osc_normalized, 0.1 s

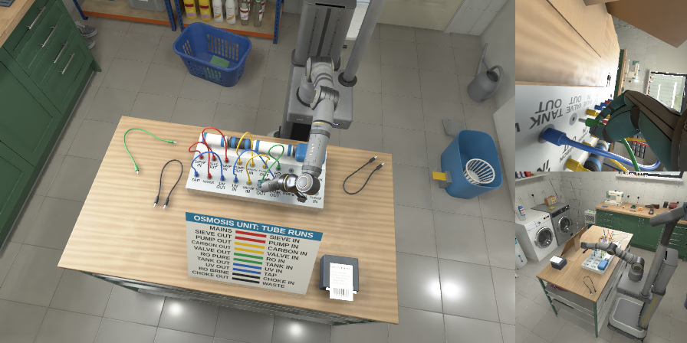R 551 -163 94, -61 -33 -72, 47 -89 1, 1, tips 13 31 104, 13 51 105, 6 37 53. Base. Camera 1066 -134 1191, -45 -5 -89, -14 99 2

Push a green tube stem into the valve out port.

[-0.001, 0.009, -0.016, 0.000, 0.000, 0.000, 1.00, 0.000, 0.000, 0.000, 0.000, 0.000, 0.000, 0.000, 0.000, 0.000, 0.000, 0.000, 0.000]
